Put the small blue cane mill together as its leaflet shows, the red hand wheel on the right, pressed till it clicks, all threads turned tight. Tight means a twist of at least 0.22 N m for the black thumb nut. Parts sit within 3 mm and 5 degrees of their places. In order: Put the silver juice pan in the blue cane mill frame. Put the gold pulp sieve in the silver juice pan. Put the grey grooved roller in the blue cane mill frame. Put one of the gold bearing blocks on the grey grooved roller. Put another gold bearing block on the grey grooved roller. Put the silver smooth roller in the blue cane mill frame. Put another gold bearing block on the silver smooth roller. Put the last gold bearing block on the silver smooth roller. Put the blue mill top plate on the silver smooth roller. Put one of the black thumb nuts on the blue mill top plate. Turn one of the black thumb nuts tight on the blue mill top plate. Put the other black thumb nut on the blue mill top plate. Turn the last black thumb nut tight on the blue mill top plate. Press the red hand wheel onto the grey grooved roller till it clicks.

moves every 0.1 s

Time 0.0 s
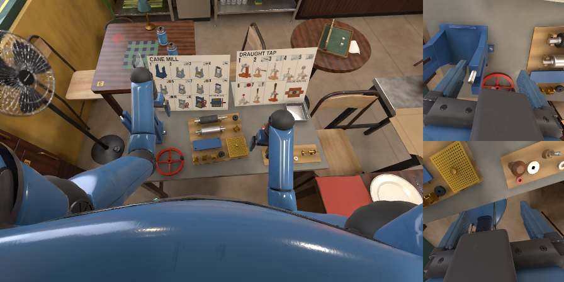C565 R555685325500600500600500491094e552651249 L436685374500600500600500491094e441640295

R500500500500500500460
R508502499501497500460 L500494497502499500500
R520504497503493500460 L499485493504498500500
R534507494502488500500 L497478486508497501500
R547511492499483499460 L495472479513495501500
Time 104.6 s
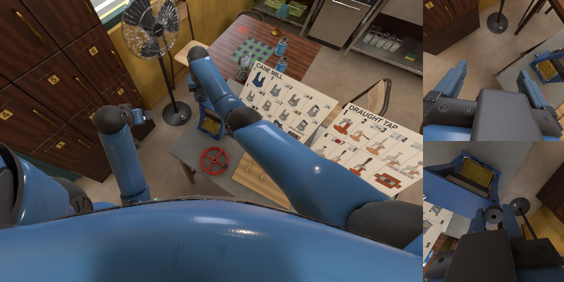C565 R488673385500600500400500494033e520608312 L428648346490582556599500517094e444651252

R500504500
hold
hold
hold
hold
R500504500
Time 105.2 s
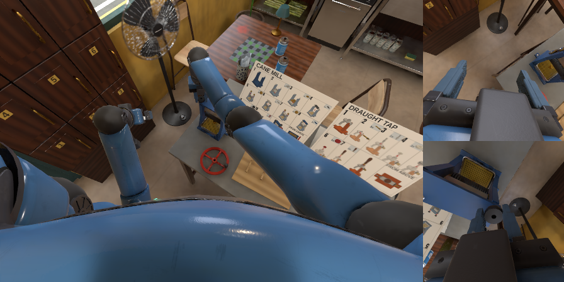C565 R488674385500600500400500494033e520608312 L428648346490582556599500517094e444651252

R500508500500504500500
R500506500500525500500
R500505500500547500500
R500505500500557500500
R500505500500559500500
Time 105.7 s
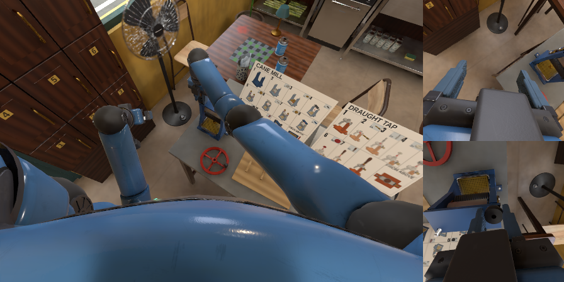C565 R488675386500600500421500561033e520607313 L428648346490582556599500517094e444651252

R500505500500559500500
R500505500500558500500
R500505500500558500500
R500505500500559500500
R500505499500559500500
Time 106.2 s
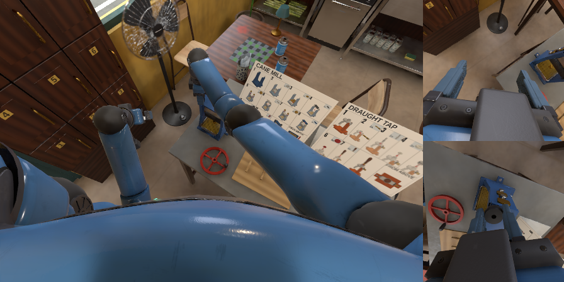C565 R488675386500600500520500598033e520606313 L428648346490582556599500517094e444651252

R500505499500559500500
R500505499500559500500
R500505499500559500500
R500505499500559500500
R500505499500558500500
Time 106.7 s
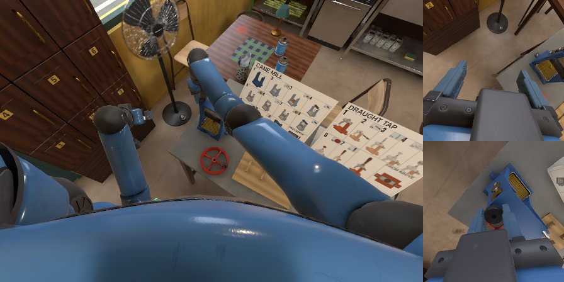C565 R488675386500600500597500524033e520606313 L428648346490582556599500517094e444651252

R500505499500558500500
R500505499500559500500
R500505499500559500500
R499505499500559500500
R499505499500559501500
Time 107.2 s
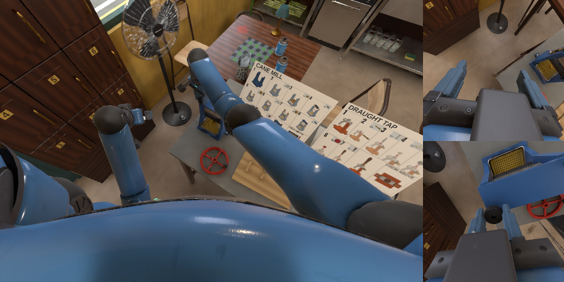C565 R488675386500600500564500423033e520606314 L428648346490582556599500517094e444651252

R499505499500558501500
R499505499500558500500
R499504499500559500500
R499504499500559501500
R499504499500555500510
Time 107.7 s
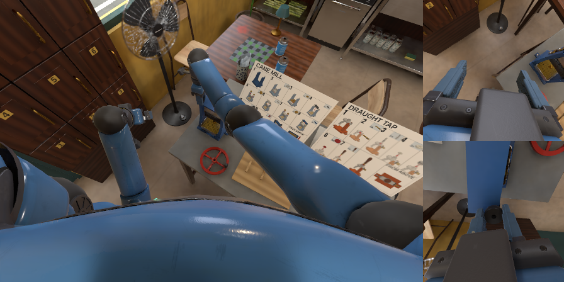C565 R488675386500600500469500405033e520607313 L428648346490582556599500517094e444651252

R499504500500534500507
hold
R499504500
R499501500500496500500
R500500500500476500500
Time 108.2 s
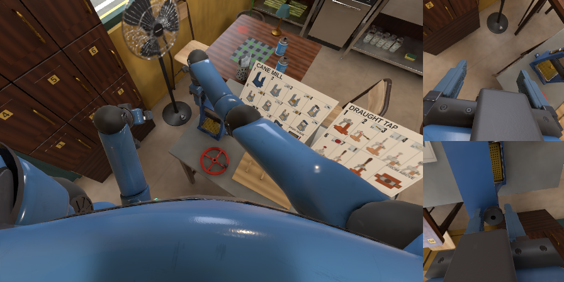C565 R488677385500600500449500414040e520607312 L428648346490582556599500517094e444651252

R500500499500453500500
R501499499500444500500
R500499500500442501500
R500500500500442501500
R500500500500442500500
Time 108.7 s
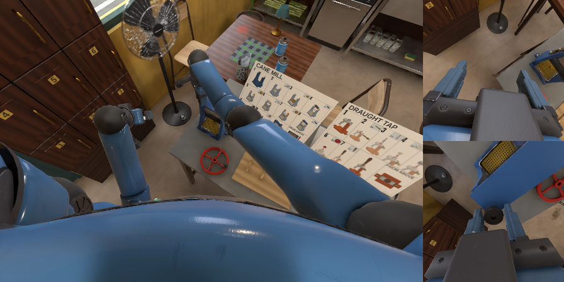C565 R488676385499600500542500409040e520607313 L428648346490582556599500517094e444651252

R500500500500442500500
R500499500500442500500
R500500499500442500500
R500500500500442500500
R500500500500442500500
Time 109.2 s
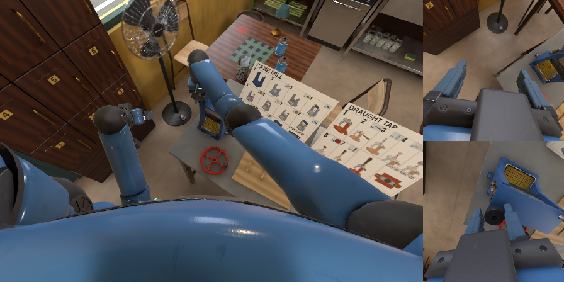C565 R488677385500600500600500510040e520606313 L428648346490582556599500517094e444651252

R500499500500442500500
R500500500500442500500
R500500500501442500500
R500500499501442500500
R500500499500442500500
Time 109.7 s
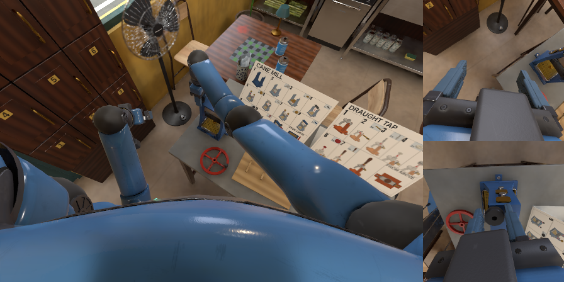C565 R488677385500600500535500594040e520607312 L428648346490582556599500517094e444651252

R500499500500442500500
R501499500500442500500
R501500500500442500500
R500500500500442500500
R500500500500442500500
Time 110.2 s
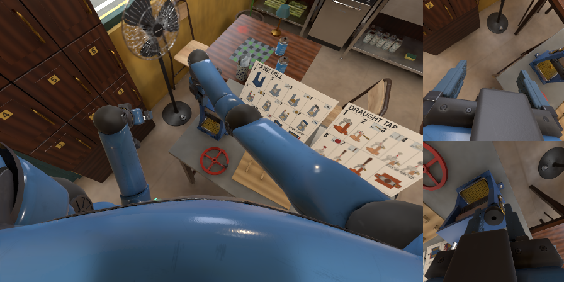C565 R488677385500600500439500579040e520607313 L428648346490582556599500517094e444651252

R500500500500442500500
R500499500500442500500
R500499499500446500500
R500500499500467500500
R500500500500489500485
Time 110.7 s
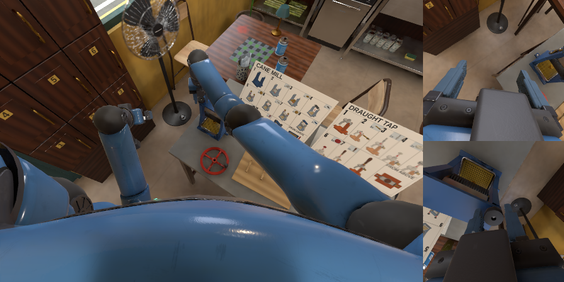C565 R488677385500600499400500494040e520606313 L428648346490582556599500517094e444651252

hold
hold
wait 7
R499500499
hold
hold
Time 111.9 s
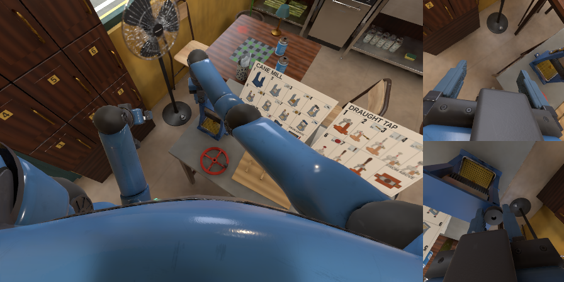C565 R488676385500600500400500494033e520606313 L428648346490582556599500517094e444651252

R499500499500525500500
R499500499500550500500
R499500499500558500500
R499500499500559500500
R499500499500559500500
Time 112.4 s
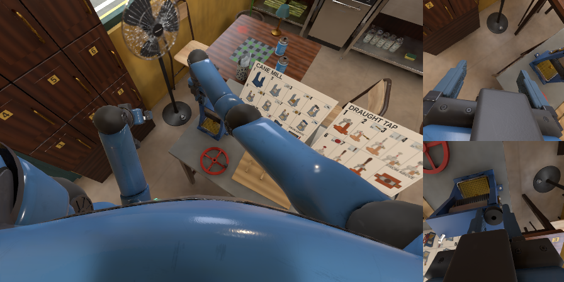C565 R488677385500600500428500570033e520606313 L428648346490582556599500517094e444651252

R499500499500558500500
R499500499500558500500
R499500499500559500500
R499500499500559500500
R499500499500558500500
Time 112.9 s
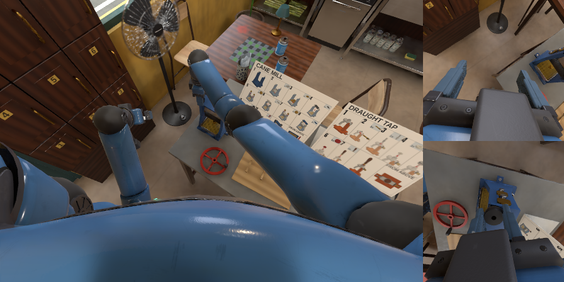C565 R488677385499600500531500595033e520607313 L428648346490582556599500517094e444651252

R499500499500559499500
R499500499500559500500
R499500498500558500500
R499500498500558500500
R499500498500559500500
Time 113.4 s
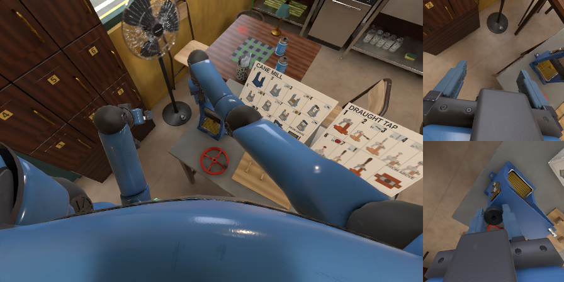C565 R488677385500600500599500514033e520607312 L428648346490582556599500517094e444651252

R499500498499559500500
R499499498499559500500
R499499498500559500500
R499499498500558500500
R499499498499558500500
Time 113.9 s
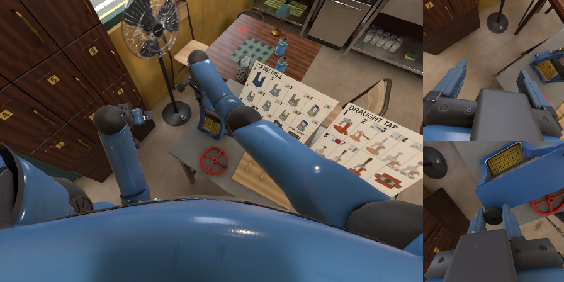C565 R488677385500600500555500417033e520607312 L428648346490582556599500517094e444651252

R499499498500559500500
R499499499500559500500
R499499499499559500500
R499499499500555500510
R499499499500534500507
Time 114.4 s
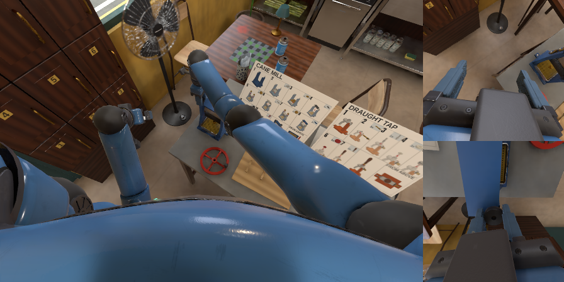C565 R488677385500600500451500413033e520607313 L428648346490582556599500517094e444651252

hold
hold
R500499499500496500500
R500499499500476500500
R500500500500453500500
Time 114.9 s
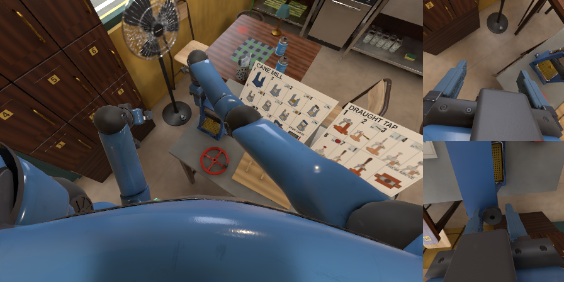C565 R488676385500600500457500410043e520607313 L428648346490582556599500517094e444651252

R500500500500444500500
R500500500500442500500
R501500500500442500500
R500499500500442500500
R500499500500442500500
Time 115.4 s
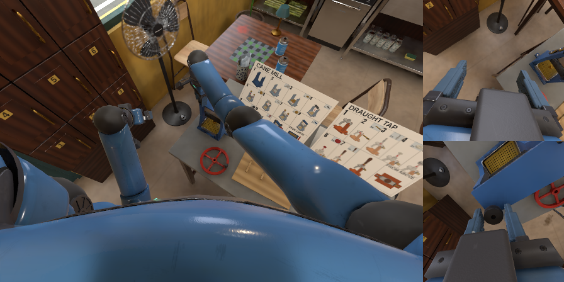C565 R488677385500600500552500415040e520607312 L428648346490582556599500517094e444651252

R500499500500442500500
R500500500500442500500
R500500500499443500500
R500499500500443500500
R500499499500442500500
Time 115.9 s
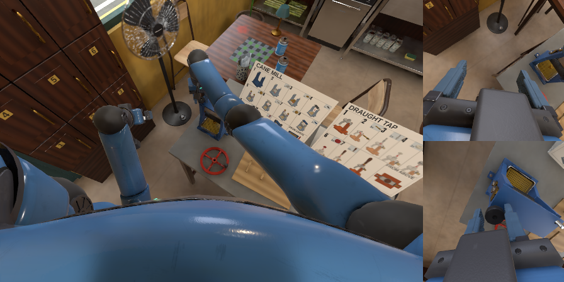C565 R487676385500600500598500520040e520607313 L428648346490582556599500517094e444651252

R501501499500442500500
R500500500500442500500
R500500500500442500500
R500499500500442500500
R500500500500442500500
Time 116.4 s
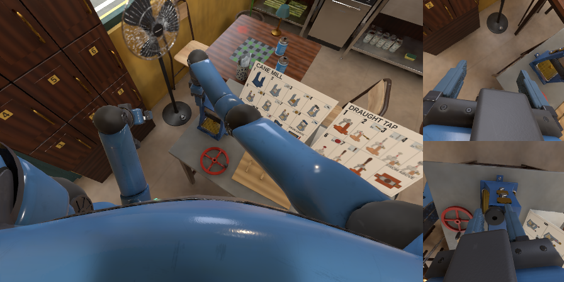C565 R487677385500600500524500597040e520606313 L428648346490582556599500517094e444651252

R500500500501442500500
R500499499501442500500
R500500499500442500500
R500499500500442500500
R500499500500442500500
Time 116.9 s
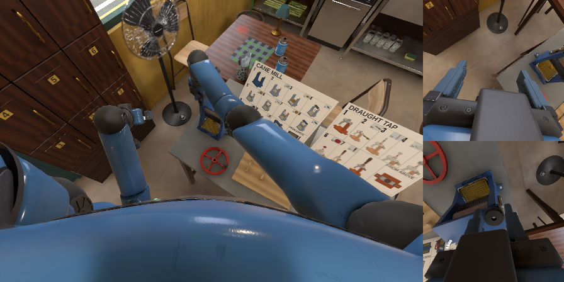C565 R487677385500600500431500572040e520607313 L428648346490582556599500517094e444651252

R500500500500442500500
R500500500500446500500
R500500500500467500500
R500500500500489500485
hold
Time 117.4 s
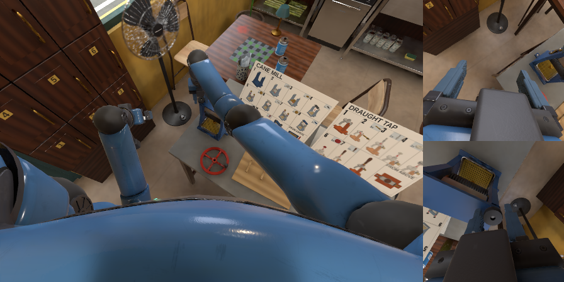C565 R487677385500600500400500494040e520606313 L428648346490582556599500517094e444651252

hold
hold
hold
hold
hold
hold
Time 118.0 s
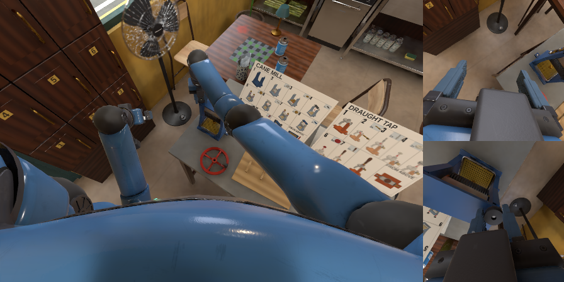C565 R488677385500600500400500495032e519606313 L428648346490582556599500517094e444651252

R499499499500525500490
R499499499500550500500
R499499499500557500500
R499499499500558500500
R499499499500559500500
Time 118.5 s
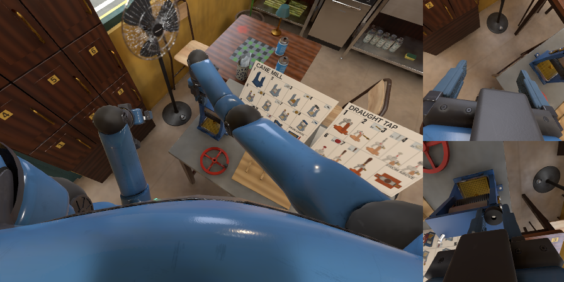C565 R488677385500600500428500569032e520607313 L428648346490582556599500517094e444651252

R499499499500559500500
R499499499500559500500
R499499499500559500500
R499499499500559500500
R499499499500559500500
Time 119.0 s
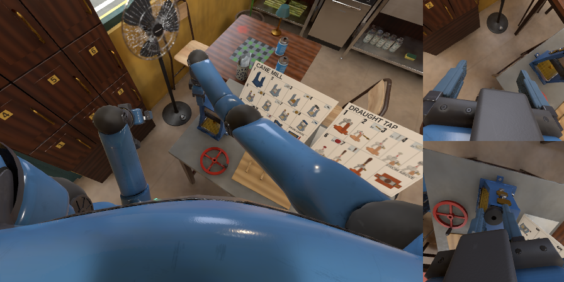C565 R488677385500600500531500595032e520607313 L428648346490582556599500517094e444651252

R499499498500558500500
R499499498500558500500
R499499498500559500500
R499499498500559500500
R499499498500559500500
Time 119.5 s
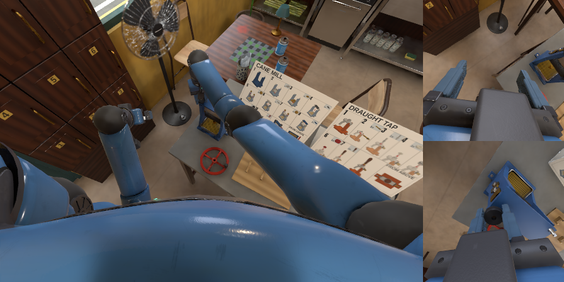C565 R488677385500600500599500513032e520607312 L428648346490582556599500517094e444651252

R499499498500559500500
R499499498500559500500
R499499498500559500500
R499499498500558500500
R499499499500558500500
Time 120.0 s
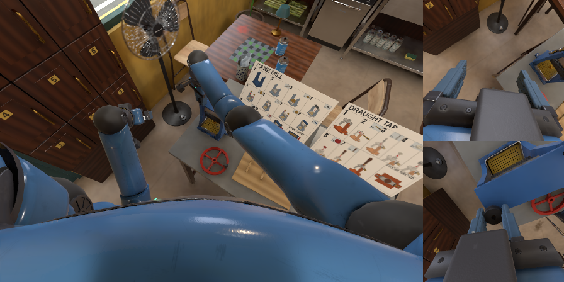C565 R488677385500600500555500416031e520607312 L428648346490582556599500517094e444651252

R499499499500559500500
R500499499500559500500
R500499499500558500500
R500499498500554500510
R500499498500533501509
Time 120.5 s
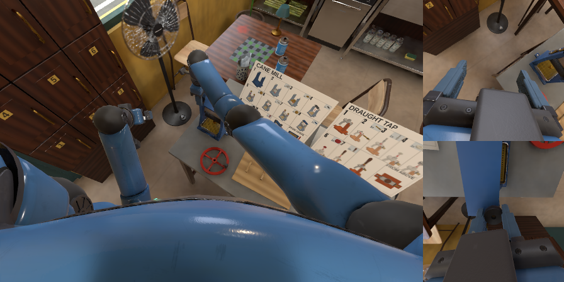C565 R488677385500600500451500413031e520607312 L428649346490582556599500517094e444651252

R500499498500512500500
R500499498500502500500
hold
hold
R500499500500496500500
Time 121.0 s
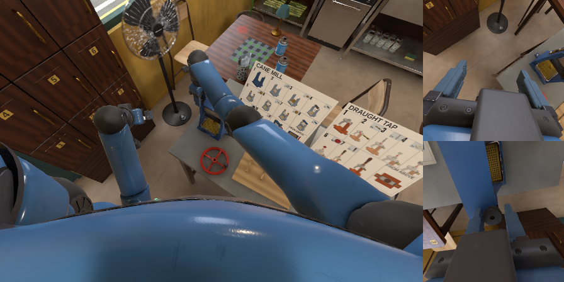C565 R488677385500600500442500418040e520607313 L428648346490582556599500517094e444651252

R500500501500475500500
R500500501500453500500
R500499500500444500500
R500499499500442500500
R500500499500442500500
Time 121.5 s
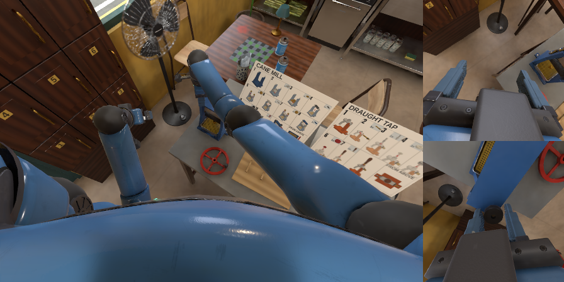C565 R487677385500600500510500400040e520607312 L428648346490582556599500517094e444651252

R500500499500442500500
R500500500500442500500
R500500500500442500500
R500499500500442500500
R500499500500442500500
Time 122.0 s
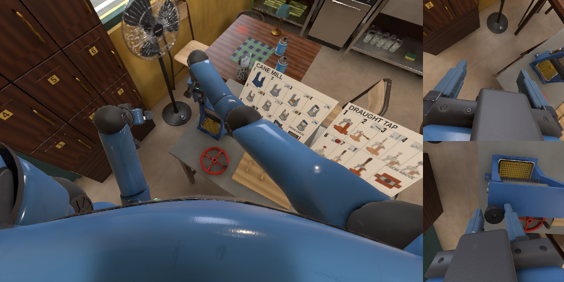C565 R487677385500600500597500476040e520607312 L428648346490582556599500517094e444651252

R500499500500442500500
R501500500500442500500
R501500500500442500500
R500500499500442500500
R500499499500442500500
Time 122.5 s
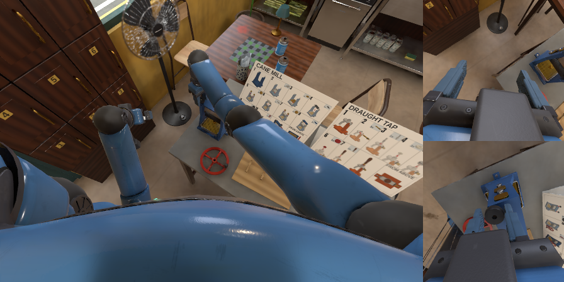C565 R488677385500600500563500577040e520607313 L428648346490582556599500517094e444651252

R500499500500443500500
R500500500500442500500
R500500500500442500500
R500500500500442500500
R500499500501442500500
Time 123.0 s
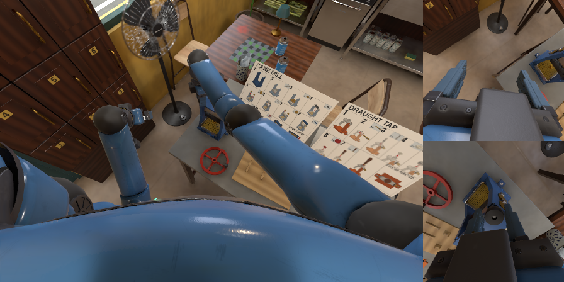C565 R488677385500600499458500591040e520606313 L428648346490582556599500517094e444651252

R500500500501442500500
R500500499500442500500
R500499500500442500500
R500500500500446500500
R500500500500467500500
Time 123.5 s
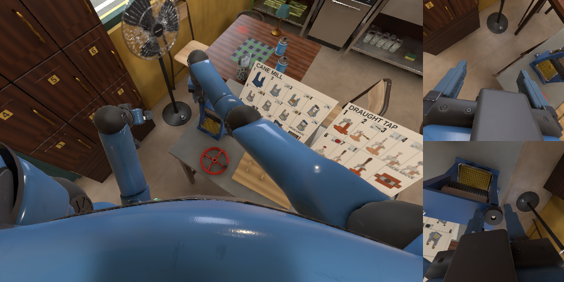C565 R488677385500600500400500504040e520607313 L428648346490582556599500517094e444651252

R500499500500489500485
hold
hold
hold
hold
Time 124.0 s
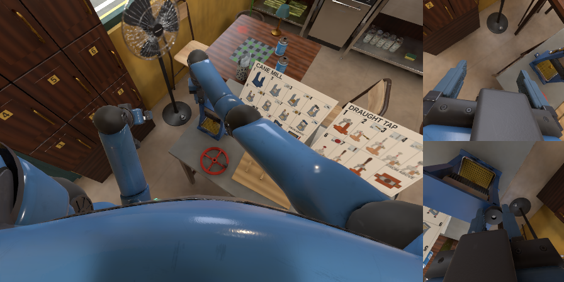C565 R488677385500600500400500495032e520607313 L428648346490582556599500517094e444651252

hold
R499500499500525500500
R499500499500550500490
R499500500500557500500
R499500500500558500500
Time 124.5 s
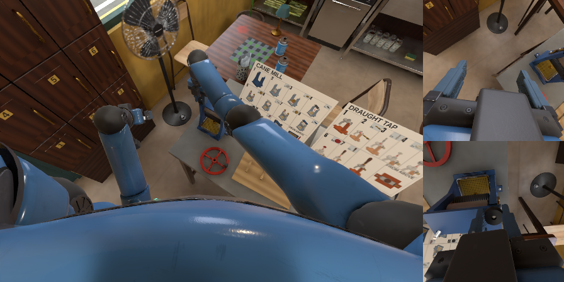C565 R487677385500600500421500561031e520607313 L428648346490582556599500517094e444651252

R500500500500558500500
R500500500500558500500
R500500499500558500500
R500500499500558500500
R500500499500558500500
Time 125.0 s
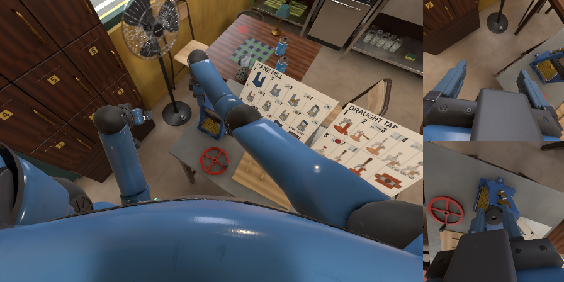C565 R487677385500600500521500598031e520607312 L428649346490582556599500517094e444651252

R500500499500558500500
R500500498500558500500
R500500498500558500500
R500499498500558500500
R500499497500558500500
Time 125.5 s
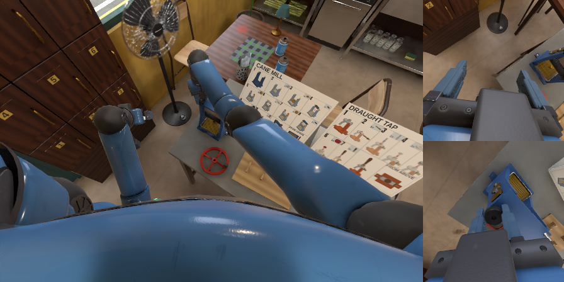C565 R488677385500600500597500524031e520607312 L428649345490582556599500517094e444651252

R499499497499558500500
R499499497499558500500
R499499497500558500500
R499499497500558500500
R498499497499558500500
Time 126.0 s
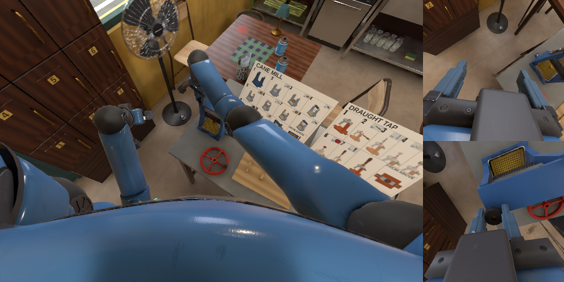C565 R488677385500600500563500423031e520607312 L428648345490582556599500517094e444651252

R498499497500558500500
R498499498500558500500
R498499498500558501500
R498499498500558501500
R497499499500554500510
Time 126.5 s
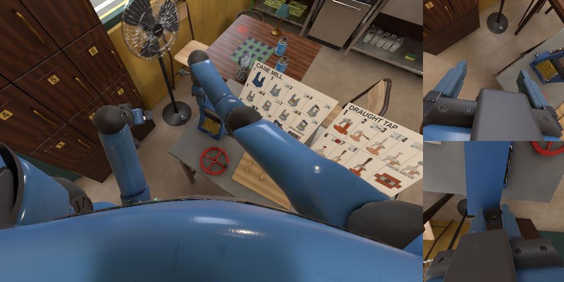C565 R488677385500600500468500405031e520607312 L428648346490582556599500517094e444651252

R497499499500533500509
hold
hold
hold
R500500500500500500500
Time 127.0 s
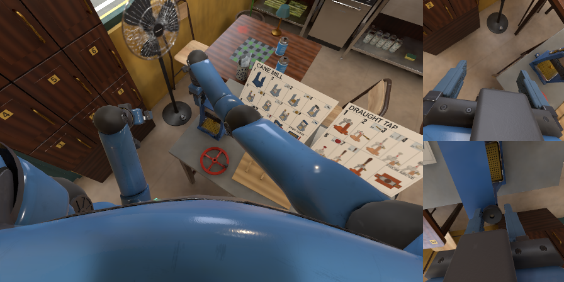C565 R487677385500600500442500418040e520607313 L428648346490582556599500517094e444651252

R501500500500496500500
R501499500500477501500
R501499500500456501500
R501500500500447500500
R500500500500445500500
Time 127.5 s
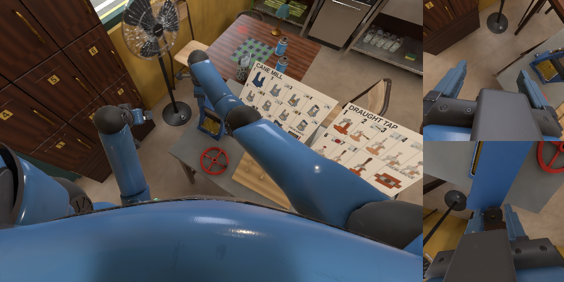C565 R488677385500600500506500400040e520607313 L428648346490582556599500517094e444651252

R499499500500445500500
R500499499500445500500
R500500499500445500500
R500500500500446500500
R500499500500446500500
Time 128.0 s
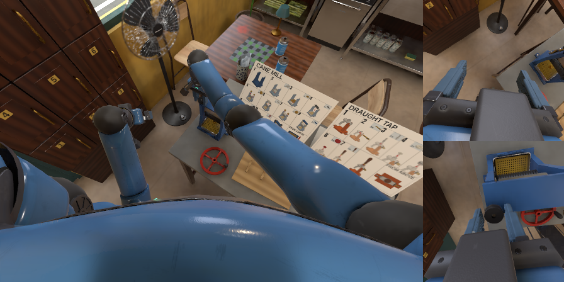C565 R487677385500600500590500456040e520607313 L428648346490582556599500517094e444651252

R500500500500445500500
R500500500500445500500
R500499500500445500500
R500499499500446500500
R500500499500446500500
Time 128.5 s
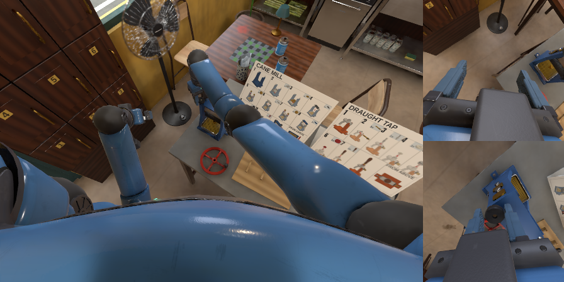C565 R487676385500600500582500557040e520607313 L428648346490582556599500517094e444651252

R500500500500445500500
R500500500500445500500
R500500500500445500500
R500500500500445500500
R500499500500446500500
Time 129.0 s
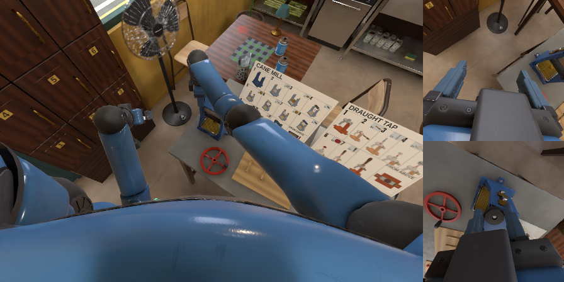C565 R487677385500600500491500600040e520606313 L428648346490582556599500517094e444651252

R501499500500446500500
R500500499500445501500
R500500499500449501500
R500500500500469500500
R500499500500490500485
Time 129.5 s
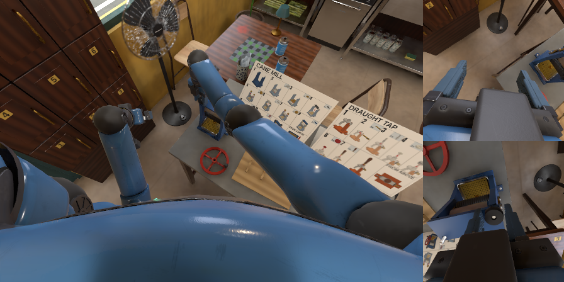C565 R487677385500600500422500562040e520607313 L428648346490582556599500517094e444651252

R500499500
hold
hold
hold
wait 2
R500500500501500500490
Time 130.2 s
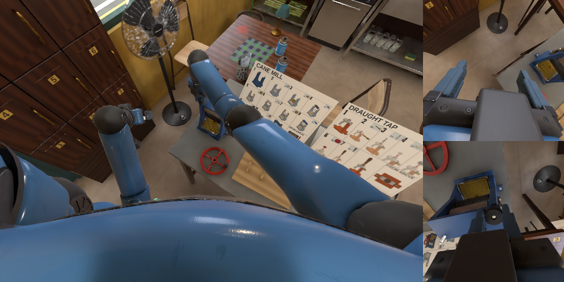C565 R488677385500600499422500562032e520607313 L428648346490582556599500517094e444651252

hold
hold
R500500500500523500500
R500500500500547500500
R500500500500554500500
